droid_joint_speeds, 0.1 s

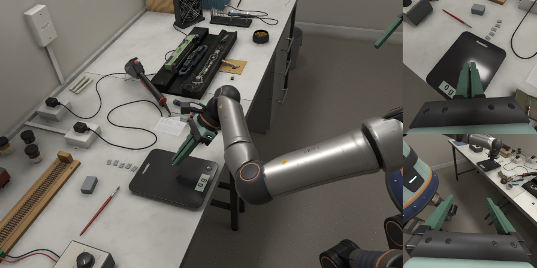R joints 47 37 -26 113 -71 88 -37, 364 -63 264, -16 84 -52, 98 18 -1, 80. L joints 37 60 -40 90 25 -100 -82, 447 558 63, 6 67 -74, 99 -11 -1, 4. Torso joints 286. Camera -225 730 796, 69 -26 -68, -41 -91 -7

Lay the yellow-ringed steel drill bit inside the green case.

[0.00, 0.00, 0.00, 0.00, 0.00, 0.00, 0.00, 0.00, 0.29, -0.42, -0.27, -0.02, -0.27, 0.06, -0.32, 0.94, 0.000]
